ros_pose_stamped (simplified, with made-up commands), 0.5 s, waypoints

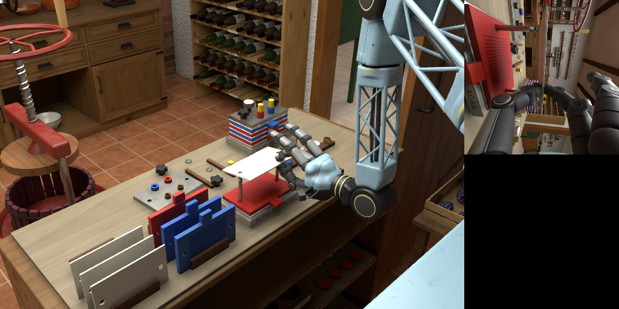R 703 -226 158, 100 5 -8, 8 0 100, 0, tips 0 -11 175, 30 94 176, 0 10 178, -30 95 176. Base. Camera -8 564 810, 65 -56 -51, -66 -75 -1
pose: {position: {x: 0.7027, y: -0.2262, z: 0.1584}, orientation: {x: 0.508, y: 0.530, z: 0.493, w: 0.467}}
gripper: {position: 0.0000}
thumb: {thumb_x: 0.0000, thumb_y: -0.0107, thumb_z: 0.1750}
index: {index_x: 0.0303, index_y: 0.0942, index_z: 0.1761}
middle: {middle_x: 0.0000, middle_y: 0.0096, middle_z: 0.1776}
ring: {ring_x: -0.0303, ring_y: 0.0946, ring_z: 0.1761}
base: {forward: 0.0000, left: 0.0000, turn_left: 0.000}

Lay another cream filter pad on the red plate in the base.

pose: {position: {x: 0.7024, y: -0.2258, z: 0.1426}, orientation: {x: 0.508, y: 0.532, z: 0.494, w: 0.463}}
thumb: {thumb_x: 0.0000, thumb_y: 0.0101, thumb_z: 0.1638}
index: {index_x: 0.0303, index_y: 0.0951, index_z: 0.1761}
middle: {middle_x: 0.0000, middle_y: -0.0253, middle_z: 0.1566}
ring: {ring_x: -0.0303, ring_y: 0.0951, ring_z: 0.1764}
